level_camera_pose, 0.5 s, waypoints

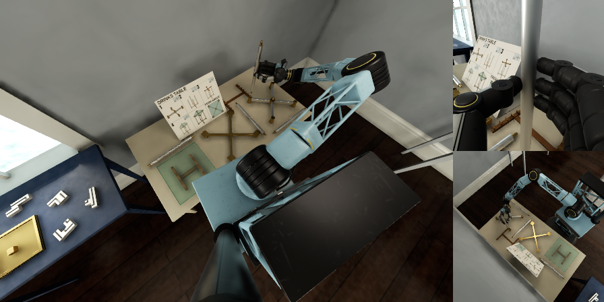R 198 679 853, -99 1 12, 12 0 99, 15, tips 0 -20 175, 30 18 178, 0 18 177, -30 19 177. Base. Camera 1615, 0 91 41, 100 0 0
R549670463401501512512500599015t500500500i500500500m500500500r500500500 B500500500

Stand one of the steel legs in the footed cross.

R549674463401500512512501599000t500528487i500484494m500485494r500485494
